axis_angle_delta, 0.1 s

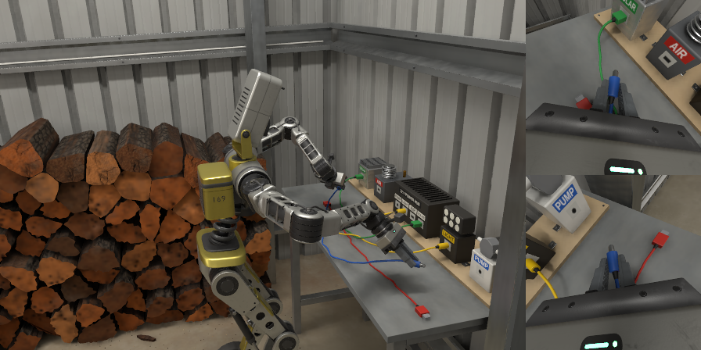R 470 -480 93, 52 -53 -67, -71 -70 0, 18. L 495 175 93, 57 50 -66, 66 -76 0, 18. Base. Camera -246 -1633 882, 20 91 -35, 97 -23 -5

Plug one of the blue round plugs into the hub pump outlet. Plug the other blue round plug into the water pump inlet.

right position: 2.2 -1.6 0.1; rotation: 0.00 0.01 1.00 9.0; gripper: 0.0
left position: 1.7 -4.0 0.0; rotation: -0.01 0.00 -1.00 9.1; gripper: 0.0
base: 0.0 0.0 0.0
